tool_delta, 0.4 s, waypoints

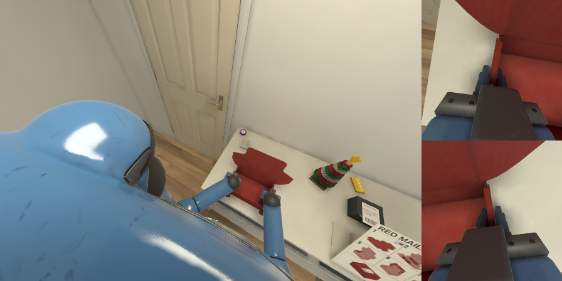R 364 890 253, 34 85 40, 87 -13 -48, 19. L 151 890 364, 17 86 48, 87 10 -49, 17. Base. Camera 913, 0 80 60, 100 0 0

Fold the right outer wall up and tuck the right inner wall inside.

R492501519499502500490 L497498508504504502491 B500500500
